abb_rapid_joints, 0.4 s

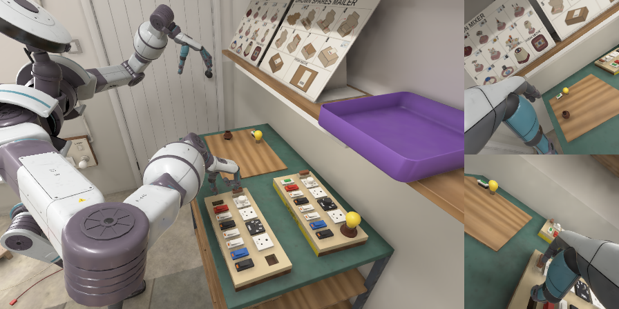R joints 108 62 -102 131 39 -69 80, 607 -195 91, 3 0 -100, 100 3 3, 39, tips 21 16 153, 21 98 154, 9 55 93. L joints 87 62 -28 123 70 -105 44, 608 330 412, 0 0 -100, -100 0 0, 119, tips 22 14 152, 30 -130 154, 6 -130 154. Torso joints 482. Base. Camera 431 -898 727, 23 80 -55, 96 -29 -2
T_ROB_R: MoveAbsJ [108.0,62.0,-102.3,131.4,38.5,-68.7,80.4], vmax, fine, tool0;
T_ROB_R: g_MoveTo 39.5;
T_ROB_R: Set_thumb [21.1,16.3,153.2];
T_ROB_R: Set_index [21.1,97.6,154.1];
T_ROB_R: Set_middle [8.9,54.8,92.7];
T_ROB_L: MoveAbsJ [86.6,61.7,-27.7,123.2,69.9,-105.1,43.8], vmax, fine, tool0;
T_ROB_L: g_MoveTo 119.0;
T_ROB_L: Set_thumb [21.5,13.7,151.9];
T_ROB_L: Set_index [29.9,-129.6,153.6];
T_ROB_L: Set_middle [5.8,-130.1,154.5];
Set_torso [481.9];
Set_base [0.0,0.0,0.0];

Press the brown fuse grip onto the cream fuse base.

T_ROB_R: MoveAbsJ [110.7,60.0,-101.5,130.9,44.0,-69.7,78.0], vmax, fine, tool0;
T_ROB_R: g_MoveTo 53.0;
T_ROB_R: Set_thumb [21.2,9.8,153.2];
T_ROB_R: Set_index [21.8,110.4,155.1];
T_ROB_R: Set_middle [8.9,54.3,92.4];
T_ROB_L: MoveAbsJ [86.8,61.8,-27.5,123.3,70.0,-105.1,43.8], vmax, fine, tool0;
Set_base [0.1,0.0,0.0];
